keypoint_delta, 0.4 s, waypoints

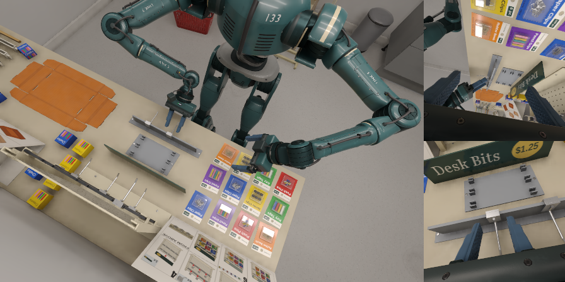R -88 813 415, -34 70 -63, -89 -1 46, 42. L 169 689 262, -57 77 29, -46 0 -89, 110. Base. Camera 878, 8 91 40, 100 -9 0

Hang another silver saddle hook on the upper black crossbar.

R499516497482499510518500491 L500500500
